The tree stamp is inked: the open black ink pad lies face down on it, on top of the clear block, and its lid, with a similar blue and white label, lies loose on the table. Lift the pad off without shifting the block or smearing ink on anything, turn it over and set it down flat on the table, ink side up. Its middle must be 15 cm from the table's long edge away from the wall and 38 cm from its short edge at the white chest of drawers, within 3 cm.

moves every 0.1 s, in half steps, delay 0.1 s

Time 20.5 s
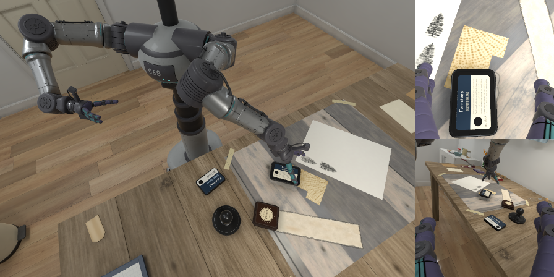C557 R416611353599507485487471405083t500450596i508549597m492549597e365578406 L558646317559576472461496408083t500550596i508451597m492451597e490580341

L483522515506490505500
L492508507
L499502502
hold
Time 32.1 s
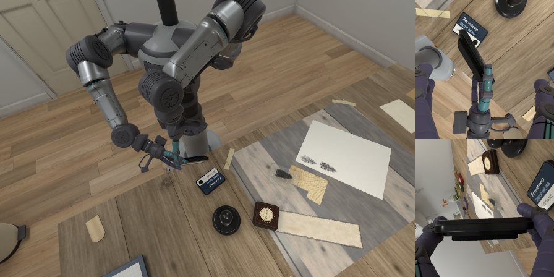C557 R472630315583545467466587535062t500461596i508533597m492537597e418577370 L479606315513599489466494406083t500550596i508451597m492451597e511551359

R499500502590550463500e496502499 L497518500490498474500
R499498502587546467500 L504524498491498475500
R500498500580544469500 L508526496492498478500e463502502
R500500500567536473500e494504498 L509522495492498484500
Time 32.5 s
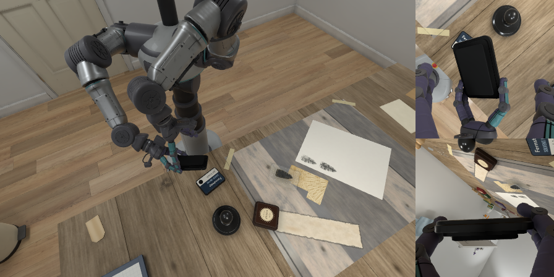C557 R472630316583545467508549587062t500461596i508533597m492537597e417577370 L479609315532593482467493406083t500550596i508451597m492451597e502551360

R502500501550526481500 L510518497494500488500
R500500500529514489500 L506512499498500493500
L503504500
hold
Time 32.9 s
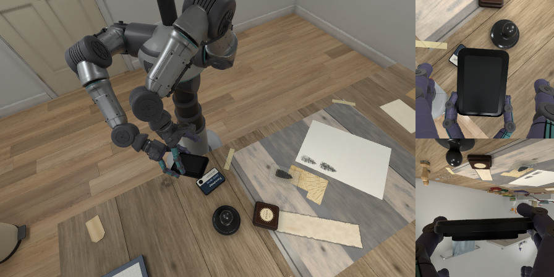C557 R472630315583545468531511594062t500461596i508533597m492537597e417577370 L481613314541589478466492406083t500550596i508451597m492451597e498551360

hold
L504522498503500502500t500498500i500502500m500502500
L509546495505500507500t500497501i500503501m500502501
L515550491t500488504i500509503m500509503
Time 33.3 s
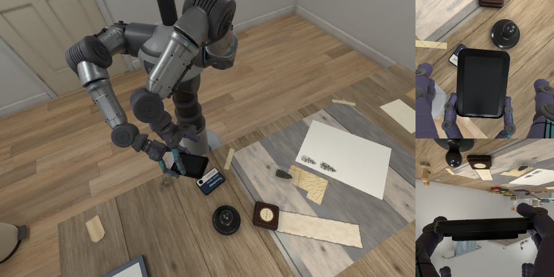C557 R472630316583545468531511594062t500461596i508533597m492537597e417578370 L481615313540589479467493406083t500550596i508452597m492451597e498552359

L516544492t500498500i500502500m500502500
L512536494502500501500t500493501i500505501m500505501
L509526495t500485502i500512502m500511502
L507514498t500503499i500498499m500497499
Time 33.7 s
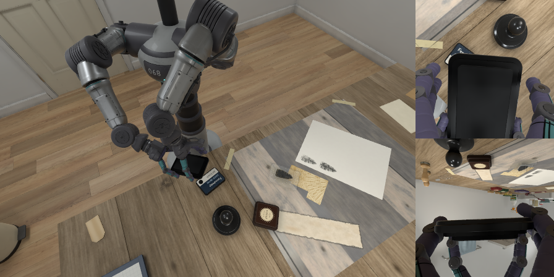C557 R472630315583545468531511594062t500461596i508533597m492537597e417578370 L484625312538591481467494406075t500543598i508457598m492456598e499555354

Lt500508497i500494498m500495498
R499498502500502500500 Lt500509496i500493497m500494497
Lt500504498i500496499
Li500499500
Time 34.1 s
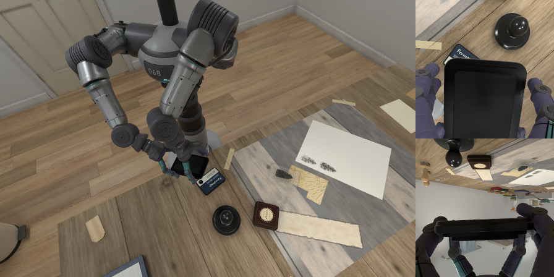C557 R472630316583545467531511594062t500461596i508532597m492537597e417577370 L485627311538591481467494406079t500546596i508455597m492455597e499556354

Lt500498500i500502500m500502500
L498498499499502502500
Lt500497500i500501500
L497498500499500502500t500494500i500503500m500505500
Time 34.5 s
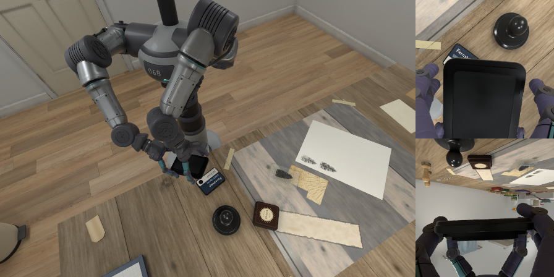C557 R472630316583545467532511594062t500461596i508532597m492537597e417577370 L485627311537591480466494406078t500545596i508456597m492456597e499556354

Lt500491500i500507500m500508500
Lt500490500i500510500m500510500
Lt500494501i500504500m500501500
Lt500495502i500504501m500506501
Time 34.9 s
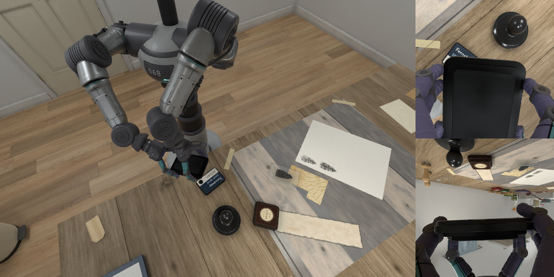C557 R472630316583545467532511594062t500461596i508532597m492537597e417577370 L484626311537591480466493406067t500539596i508461597m492461596e499556354

Lt500486502i500511502m500513502
Lt500481500i500516501m500518501
Lt500481500
Lt500479498i500517500m500519499
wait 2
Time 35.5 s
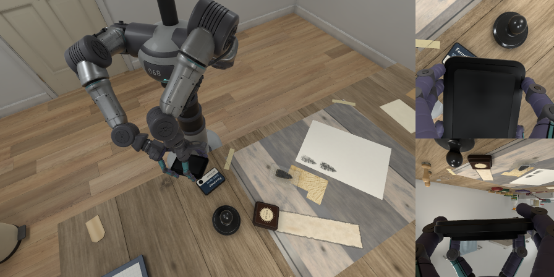C557 R472630316583545467532510594062t500461596i508532596m492537597e417577370 L484626311537591480466493406065t500538597i508462597m492462597e499556354

Rt500521499i500488500m500481499 Lt500479499m500519500
Rt500516500i500491500m500486500
Rt500505501i500497501m500495501
Rt500500501i500500501m500501500
Rt500499500i500501500
Rm500501500 L502500501
Ri500500499m500501500
Rt500498500i500502500m500503500
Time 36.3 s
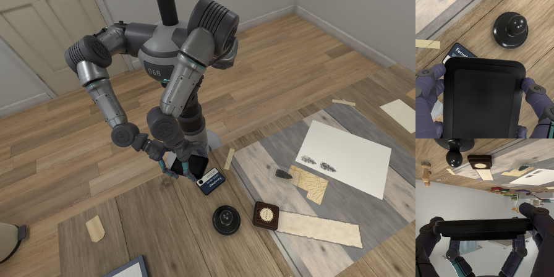C557 R472630316583545467532511594067t500459596i508534597m492539597e417577370 L485627311537591480466493406065t500538596i508462597m492462597e499556354

Rt500494500i500509500m500506500
Rt500493500i500514500m500507500
Rt500497500i500509500
Rm500501500
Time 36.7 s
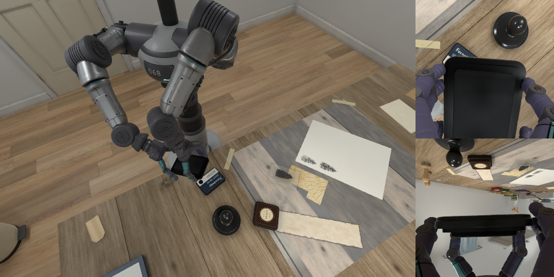C557 R472630316583545467532511594082t500453596i508545597m492546597e417577370 L485627311537591480466493406065t500538596i508462597m492462597e499556354

Ri500499500
Ri500499500
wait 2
R484490508t500497500i500503500m500503500
R465480516i500504500m500504500 L497500498502502501500
R450472519 L487504490502508501500
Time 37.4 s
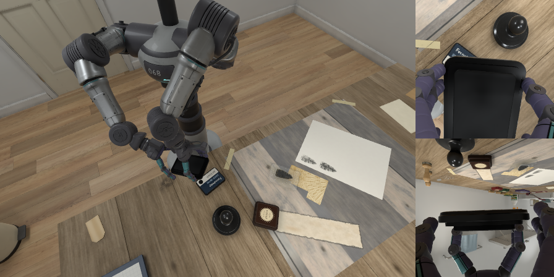C557 R469629317583545467532510594083t500451596i508548597m492547597e416576370 L485627311537591480466493406065t500538596i508462597m492462597e499556354

R443468521 L477512477503514502500
R444468522 L468528463505520504500
R453474521 L466544453506526505500
R465480516 L464558449508532506500
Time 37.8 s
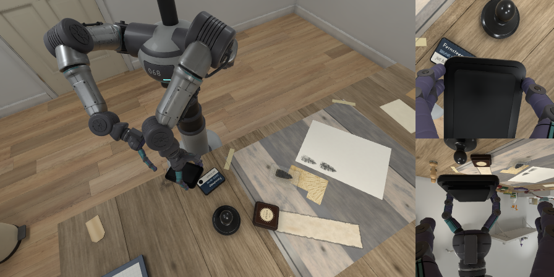C557 R458623321583545467532511594083t500450596i508550597m492550597e407569375 L479631305532592479455495411065t500538596i508462597m492462597e498560350

R474486510 L464566446508534506500
R486492505 L468572447508534506500
R496496502 L470576451508534506500
L472578458508534506500
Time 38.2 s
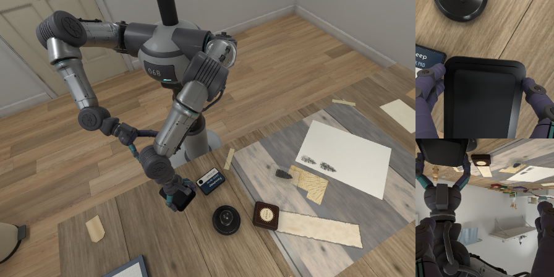C557 R453620323583545467532510594083t500450596i508550597m492550597e404565378 L472646294523595478435498424065t500538596i508462597m492462597e494576341

L477576464508532506500
L486568476503520505500
L491558485500510503500
L496542492
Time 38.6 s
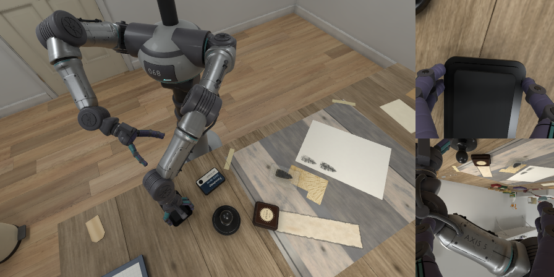C557 R453620323583545467532510594083t500450596i508550597m492550597e404565378 L467660287515597479422499437065t500538596i508462597m492462597e489596338

L500530497
L500522500
L500518500
L500510500
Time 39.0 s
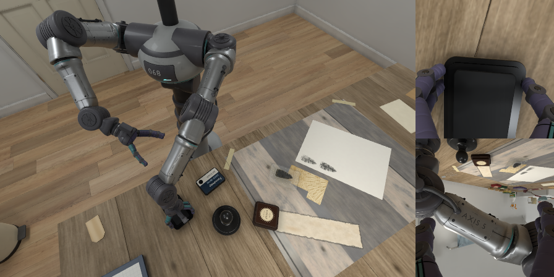C557 R453620323583545467532511594083t500450596i508550597m492550597e404565378 L467668286515597479421498439065t500538596i508462597m492462597e487604339

hold
hold
L500502500
Lt500484500i500512501m500514501
Lt500495501i500504501m500505501
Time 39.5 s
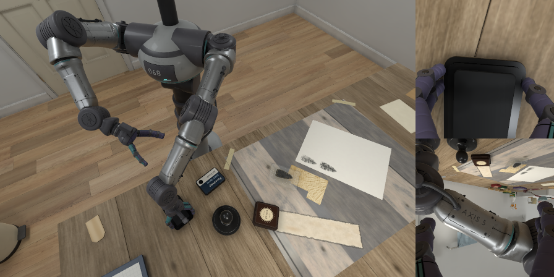C557 R453620323583545467532511594083t500450596i508550597m492550597e404565378 L467669286515597479421499439065t500538596i508462597m492462597e486606340

Lt500501500i500499500m500499500
hold
Li500499500m500499500
L500502500t500500501i500499500m500498500
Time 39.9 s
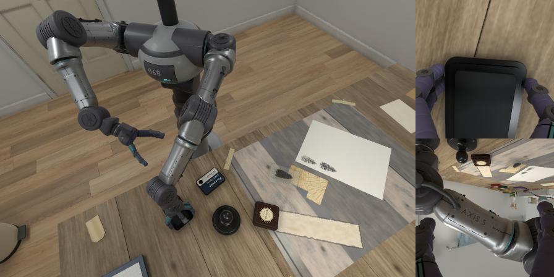C557 R453620323583545467532511594083t500450596i508550597m492550597e404565378 L467669286515597479421499439068t500540596i508461597m492461597e486606340

Lt500502500i500497500m500496500
Lt500504500i500496500m500494500
Li500498500m500493500
Lt500502500
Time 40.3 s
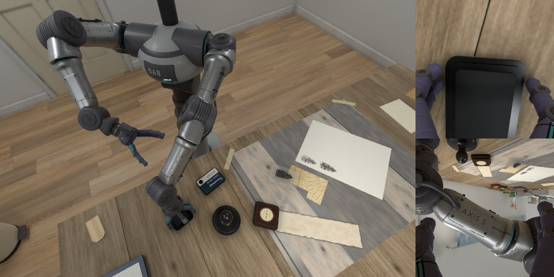C557 R453620323583545467532511594083t500450596i508550597m492550597e404565378 L467669286515597479421499439074t500543596i508457597m492458597e486606340

L502500501m500496500
L502484504t500504500i500496500m500494500
L502466507t500506500i500494500m500494499
L506452518493500502500m500498500
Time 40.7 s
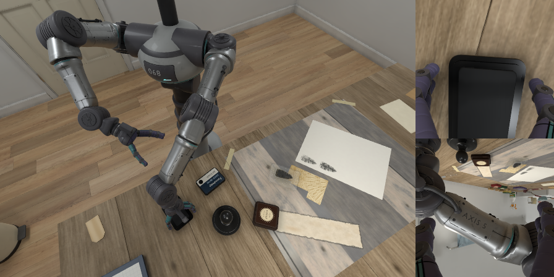C557 R453620323583545467532511594083t500450596i508550597m492550597e404565378 L467667287515597479421499439083t500547596i508455597m492450596e487604339

L509446530486500505500m500502501e528394499
L515442542479500507500i500499500
L516444551475500509500
L518452552475500509500m500501500
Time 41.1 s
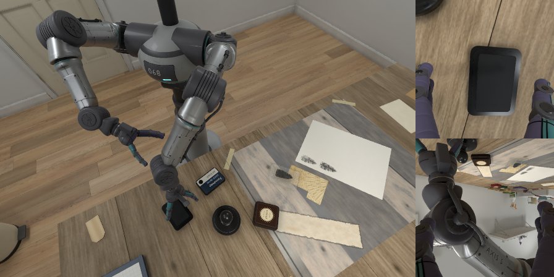C557 R453620323583545467532510594083t500450596i508550597m492550597e404565378 L469655293511594467421488439083t500551596i508451597m492450597e493583339

L516462548478500508500
L512472537485500506500
L509482527491498505500
L506492515
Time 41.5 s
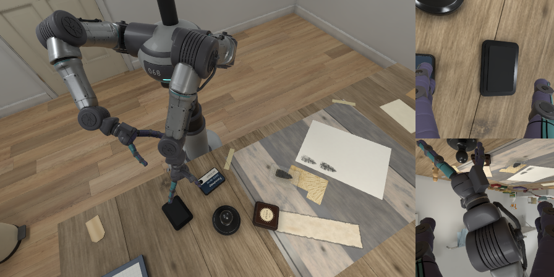C557 R453620323583545467532511594083t500450596i508550597m492550597e404565378 L472648302506588454422475442083t500551596i508451597m492451597e489566348

hold
hold
hold
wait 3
L500498500498500499500
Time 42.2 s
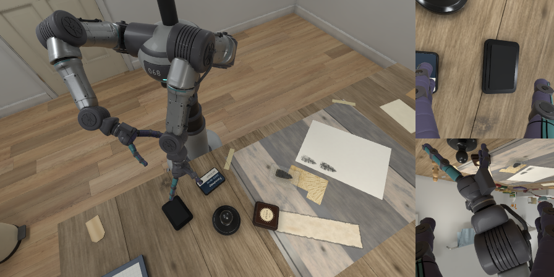C557 R453620323583545467532511594083t500450596i508550597m492550597e404565378 L473647303505588453423474442083t500550596i508451597m492451597e487564350

hold
hold
L500500500
hold
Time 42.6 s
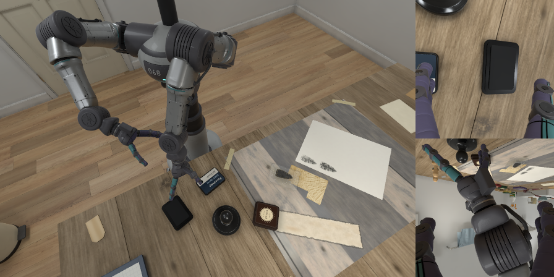C557 R453620323583545467532511594083t500450596i508550597m492550597e404565378 L473647303506588452423474442083t500550596i508451597m492451597e487564350

hold
hold
hold
hold
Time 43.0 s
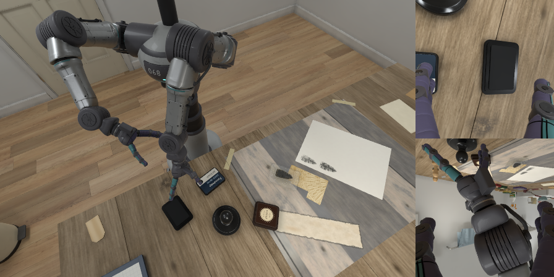C557 R453620323583545467532511594083t500450596i508550597m492550597e404565378 L473647303506588452423474442083t500550596i508451597m492451597e487564350

done
